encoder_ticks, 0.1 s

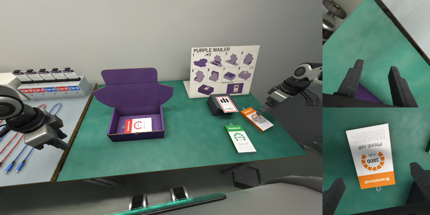R joints 92 80 -114 68 99 -70 -32, 380 -591 98, 0 1 -100, -32 95 1, 103. L joints 104 78 -118 126 83 -77 -12, 331 315 142, 0 1 -100, 87 50 0, 40. Torso joints 436. Base. Head -9 50. Camera 116 -12 525, 64 -10 -76, -15 -99 0
3091,2955,754,2824,3178,1252,1683,103,3233,2931,700,3481,2997,1175,1915,40,436,0,0,2048,1947,2616

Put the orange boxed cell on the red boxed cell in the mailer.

3042,2928,747,2774,3209,1300,1689,103,3234,2933,700,3482,2997,1175,1914,40,436,0,0,2048,1947,2616
